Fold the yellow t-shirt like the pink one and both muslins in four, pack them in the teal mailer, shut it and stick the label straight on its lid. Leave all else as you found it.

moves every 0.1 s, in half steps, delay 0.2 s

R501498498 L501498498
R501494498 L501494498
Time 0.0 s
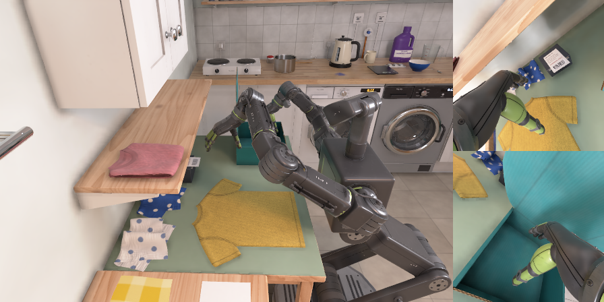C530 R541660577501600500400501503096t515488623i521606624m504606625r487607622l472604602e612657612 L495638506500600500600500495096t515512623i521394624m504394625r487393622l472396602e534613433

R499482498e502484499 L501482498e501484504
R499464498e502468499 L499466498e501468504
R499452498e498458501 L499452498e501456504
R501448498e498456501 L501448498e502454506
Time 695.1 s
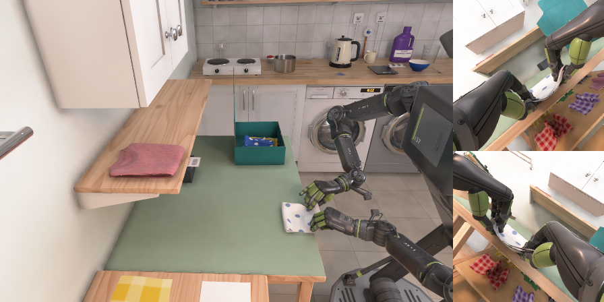C530 R578690473435571473435429473000t515535625i521549625m503550627r488546621l472588610e622636560 L573689452436569533561572468000t516468625i521454624m506453625r487453622l472450609e634652355

R489472499504496493500 L489474499496502493500
R487470499502496493500 L487472499496502493500t505460480
R488470501502498493500 L487470499496502493500
R490472501504498493500e487470506 L488472501495504491500
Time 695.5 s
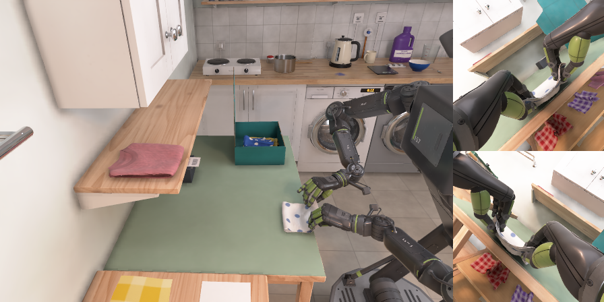C530 R575685473439574473432433470000t515537625i521549625m503548626r488546621l472588610e621631562 L571684452440573532565568466000t515467624i521453625m503453625r487453622l472451609e631649354

R490472501504498491500e485466506 L488472501495504491500
R487472499504496491500e489468507 L488472501494502491500
R490474501502496493500e491470506 L489474499494502491500
R496482499501498496500e495482503 L496482499
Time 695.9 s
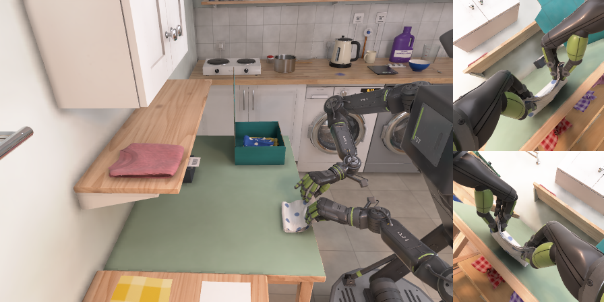C530 R573680473444579474429438467000t515537625i521549625m503548626r488546621l472588610e618625564 L568679452446578531568563462000t516467624i521452625m503453625r487453622l472451609e626644352

R500492500
R502496499 L502498499500500500500
hold
hold
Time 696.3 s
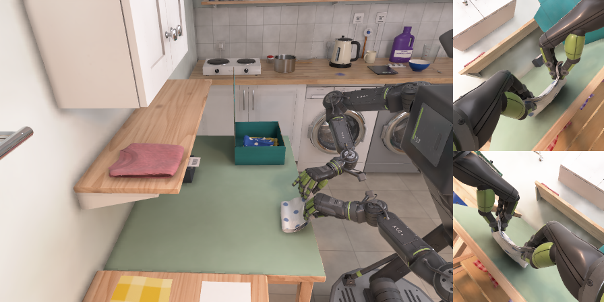C530 R571677473448581474427442465000t515537625i521550625m503548626r488546621l472588610e617621565 L567675452449581530570559460000t516467624i521452625m503453625r487453622l472451609e623641352

R494480500503500497500 L494478500497500497500
R485460500504500493500 L486460502496500493500
R484450500504502493500 L484454500495500491500
R486452502504502493500e485456500 L484454500495498491500
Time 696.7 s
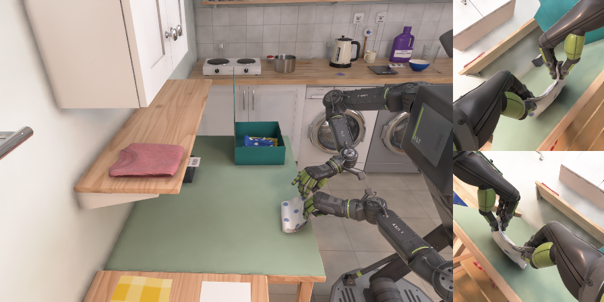C530 R570674473449582476426443464000t515537625i521550625m503548626r488546621l472588610e617620565 L566672452451582529571557459000t516467624i521452625m503453625r487453622l472451609e621640352

R485452500504502493500m502488493e484450502 L484452502494498493500
R485452500504500491500e487452499 L486454502494498493500
R487452499504500491500e490452501 L486454502495500491500
R487452499504500493500e491456496 L486454502495500491500
